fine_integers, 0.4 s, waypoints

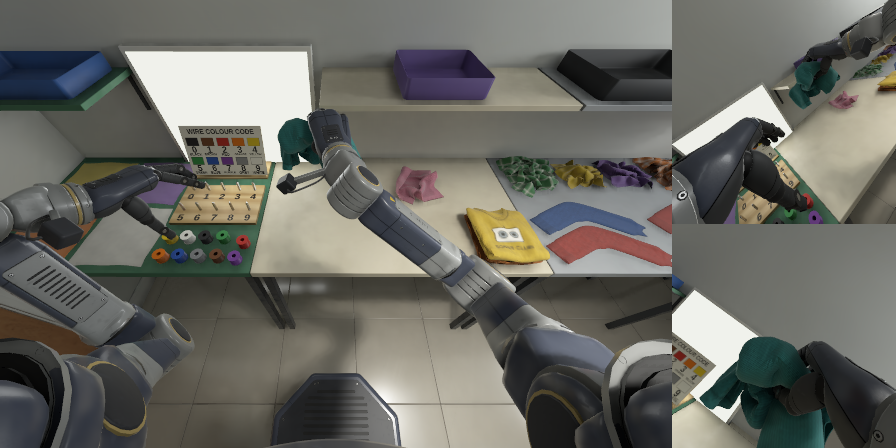R 604 47 1161, 74 20 -64, 62 17 77, 9, tips 18 41 122, 20 65 126, 4 65 125, -13 59 122, -28 60 109. L 419 294 1128, 28 -30 -91, -86 35 -38, 93, tips 15 7 124, 21 -101 126, 4 -101 125, -12 -101 122, -28 -101 104. Base. Head 0 52. Camera 109 1 1479, 61 0 -79, 0 -100 0
60352,4747,116131,14968,19515,9114,896,1799,4079,12151,2028,6489,12575,390,6461,12544,-1305,5941,12213,-2795,5951,10945,41940,29433,112806,-16371,25186,-6330,9321,1467,712,12432,2130,-10121,12567,382,-10097,12544,-1233,-10124,12180,-2818,-10107,10412,0,0,0,17,9088

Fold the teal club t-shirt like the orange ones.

60379,4750,119601,15001,19518,9108,0,1990,6859,10688,1993,4154,11657,487,5328,12088,-1276,5712,12130,-2783,6007,10939,41931,29423,116218,-16428,25109,-6355,9305,1472,708,12434,2135,-10116,12569,386,-10166,12543,-1202,-10097,12173,-2815,-10142,10373,-2,-9,-1,20,9088
